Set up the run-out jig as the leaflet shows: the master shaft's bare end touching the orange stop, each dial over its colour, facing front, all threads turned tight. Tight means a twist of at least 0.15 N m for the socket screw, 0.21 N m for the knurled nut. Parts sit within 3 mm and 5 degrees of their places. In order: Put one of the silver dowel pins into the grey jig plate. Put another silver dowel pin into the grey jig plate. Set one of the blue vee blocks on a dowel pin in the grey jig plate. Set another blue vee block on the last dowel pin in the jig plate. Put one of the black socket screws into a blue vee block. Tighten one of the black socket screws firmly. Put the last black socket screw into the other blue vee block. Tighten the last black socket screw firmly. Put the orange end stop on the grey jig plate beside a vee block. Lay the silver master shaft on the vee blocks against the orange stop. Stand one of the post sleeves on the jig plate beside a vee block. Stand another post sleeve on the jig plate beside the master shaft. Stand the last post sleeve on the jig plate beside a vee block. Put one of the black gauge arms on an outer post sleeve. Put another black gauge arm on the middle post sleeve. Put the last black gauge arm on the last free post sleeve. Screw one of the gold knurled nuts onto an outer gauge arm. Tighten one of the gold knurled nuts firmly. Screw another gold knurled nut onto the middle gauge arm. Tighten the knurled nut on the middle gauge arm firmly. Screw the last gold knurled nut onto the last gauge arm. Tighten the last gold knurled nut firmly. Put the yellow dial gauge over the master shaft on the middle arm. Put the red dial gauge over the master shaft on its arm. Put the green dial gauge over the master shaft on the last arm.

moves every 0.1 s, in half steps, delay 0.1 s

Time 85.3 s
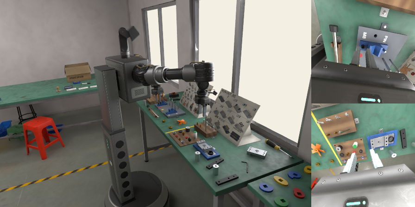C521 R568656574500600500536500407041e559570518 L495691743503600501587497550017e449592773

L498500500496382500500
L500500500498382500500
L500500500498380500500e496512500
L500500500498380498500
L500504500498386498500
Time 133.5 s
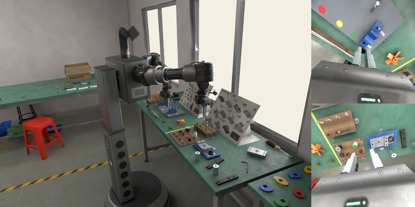C521 R568656574500600500536500407041e559570518 L515687691500600500574500433012e492592740

L500524500
hold
hold
hold
hold
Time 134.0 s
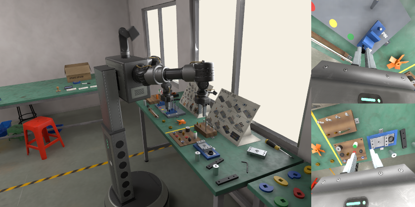C521 R568656574500600500536500407041e559570518 L515691691500600500574500433012e492594740

hold
hold
L498500502
hold
hold
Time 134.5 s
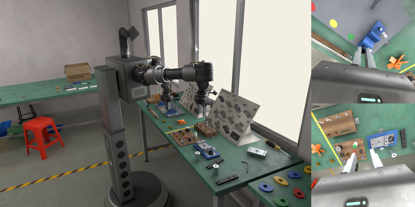C521 R568656574500600500536500407041e559570518 L515691691500600500574500433012e492594740

hold
L500510500
L498518498
L498524498
L500522500
L500522500
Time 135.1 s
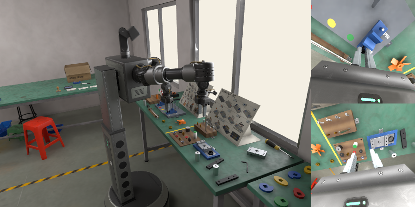C521 R568656574500600500536500407041e559570518 L515695691500600500574500433012e492598739

L500522500
L500516500
hold
hold
hold
L500504500498544500500e506486496
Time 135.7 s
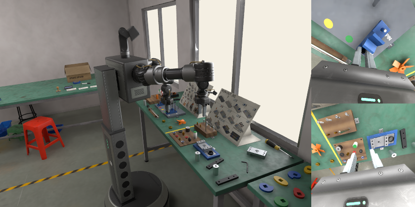C521 R568656574500600500536500407041e559570518 L515698691500600500574500433012e492600739

L500504500498590500500
L500504500500614500500
L500504500500616500500
L500504500500616500500
L500504500500616500500e511478487
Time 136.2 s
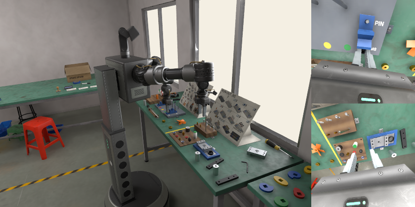C521 R568656574500600500536500407041e559570518 L515698691500600500505500400012e494594737

L500504502500616500500
L500504502500616500500
L500504502500616500500e502496498
L500504502500616500500
L500504502498616500500e498506502
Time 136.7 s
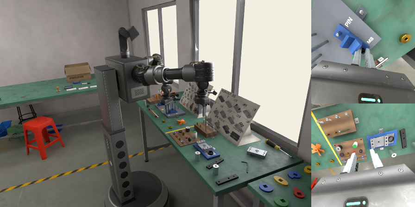C521 R568656574500600500536500407041e559570518 L515698691500600500419500442012e496590735

L500504502498616500500
L500504502500616498500e498504502
L500504502500618498500e498504502
L500504502500618500500
L500504502500608500510
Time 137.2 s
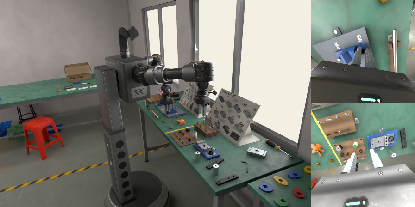C521 R568656574500600500536500407041e559570518 L514698691500600500407500537012e496590735

L500504502500572500504
L500504502500530500500
hold
L500498500
hold
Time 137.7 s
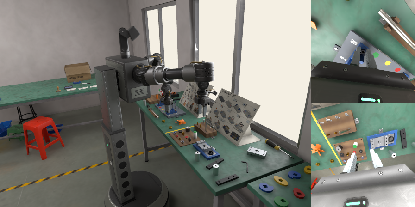C521 R568656574500600500536500407041e559570518 L515699691500600500431500572016e497588734

hold
hold
hold
hold
L500472500502500498500
L498448500502500496500
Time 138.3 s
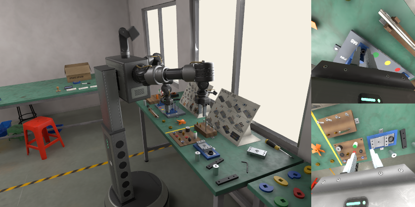C521 R568656574500600500536500407041e559570518 L515698691500600500430500572016e497587734

L500454500502500496500
L498482500500492498500
L500496500498452500500
L500500500498408500500
L500502502498382500500
